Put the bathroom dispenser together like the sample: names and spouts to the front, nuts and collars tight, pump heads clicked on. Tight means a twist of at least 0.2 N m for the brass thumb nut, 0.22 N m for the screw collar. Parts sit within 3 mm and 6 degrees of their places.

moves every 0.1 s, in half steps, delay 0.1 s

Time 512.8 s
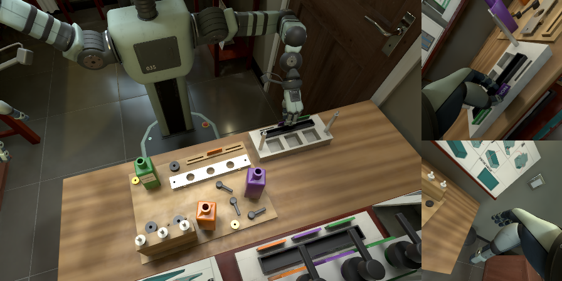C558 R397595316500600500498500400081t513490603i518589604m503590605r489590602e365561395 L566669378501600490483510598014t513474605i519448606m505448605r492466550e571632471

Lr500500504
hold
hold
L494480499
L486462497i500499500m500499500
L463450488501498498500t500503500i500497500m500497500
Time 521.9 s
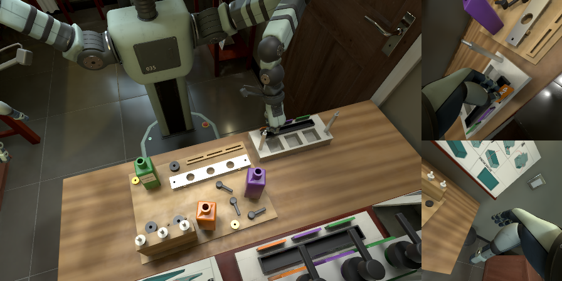C558 R397595316500600500498500400081t513490603i518589604m503590605r489590602e365562395 L549666371504598521471481594000t512466604i520455605m505453605r492464546e567590440

L494500517468502492500
L494504517467502499500
L496506516470502507500
L501506512480500512500
L503508508491500513500
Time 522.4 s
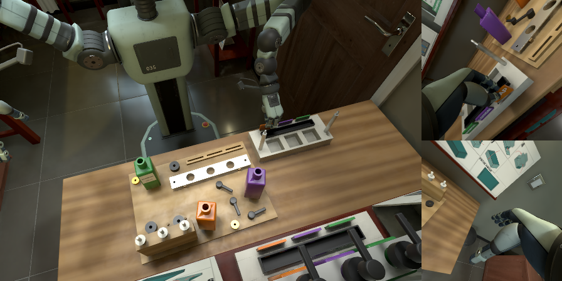C558 R397595317500600500498500400081t513490603i518589604m503590605r489590602e365562395 L548666373504600495472505596000t511466604i520455605m505453605r492464546e572602453

hold
L501506503501500503500
hold
hold
L500498504t503489496
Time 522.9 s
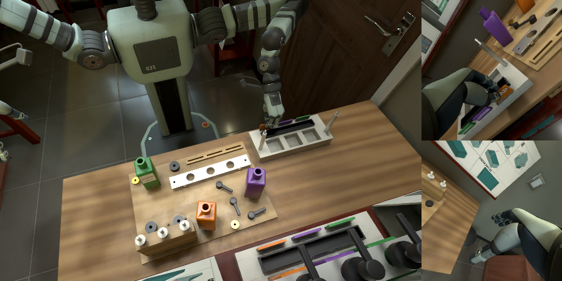C558 R397595316500600500498500400081t513490603i518589604m503590605r489590602e365562395 L549666373499600493471507596000t512466604i520455605m505453605r492464546e574610458

L500490504
L499488502e501502498
Le502506496
L499496502
hold
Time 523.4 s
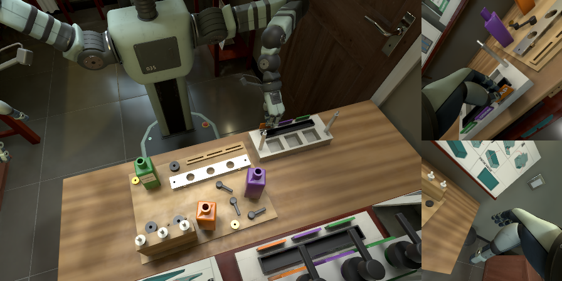C558 R397595316500600500498500400081t513490603i518589604m503590605r489590602e365562395 L549665374499600493471506596000t512466604i520455605m505453605r492464546e574610458

hold
hold
L500498496514498498500
L500496491531494496500
L500494487539492495500
L500494487537492494500
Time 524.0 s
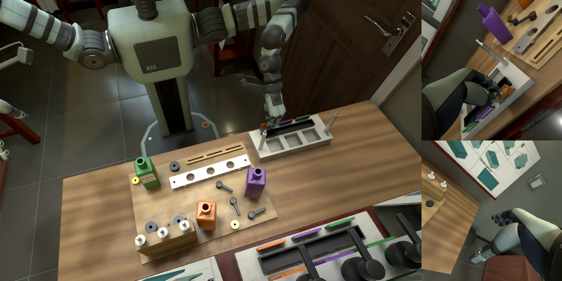C558 R398595317500600500498500400081t513490603i518589604m503590605r489590602e365561395 L549664373500600507469493595000t512466604i520455605m505453605r492464546e570596447

L500496491532494494500
L498496495525496495500
L499496497515498497500
L500498500
hold
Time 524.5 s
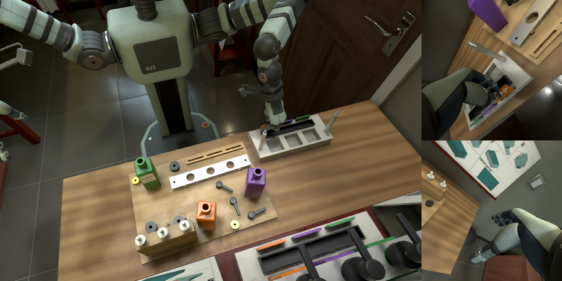C558 R397595316500600500498500400081t513490603i518589604m503590605r489590602e365562395 L549664371503596529464474590000t512466604i520455605m505453605r492464546e564587435

hold
hold
hold
L497504501496502498500
L497508501493504496500
L499510502496504495500
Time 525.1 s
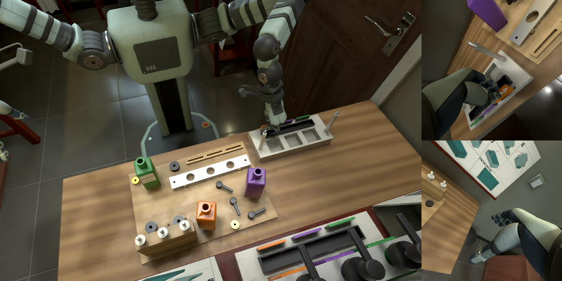C558 R397595316500600500498500400081t513490603i518589604m503590605r489590602e365562395 L549664371505596528465475590000t512466604i520455605m505453605r492464546e565587435

L499508502
L499506497
L499504497497500501500t504489495
L498502504486500497500
L496500512474502493500
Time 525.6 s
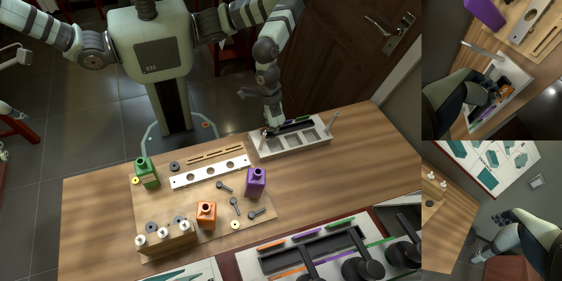C558 R397595316500600500498500400081t513490603i518589604m503590605r489590602e365562395 L549666370506597525466478591000t513466604i520455605m505453605r492464546e566589436

L494500515469502491500
L493498514468502492500
L494500515467502499500
L497504514468502506500
L503504513478500511500
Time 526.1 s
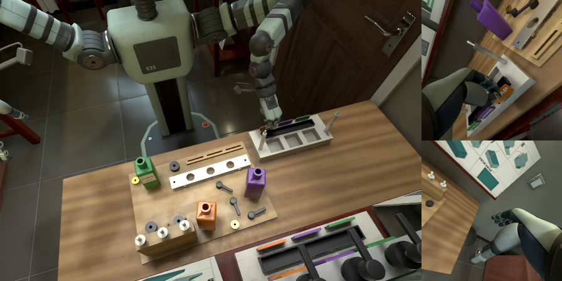C558 R397595316500600500498500400081t513490603i518589604m503590605r489590602e365562395 L548667372511599497467506594000t513466603i520455605m505454605r492464546e572600450

L505502507489500512500
L504500502498500508500
hold
L499500502500500500500t502489496
hold
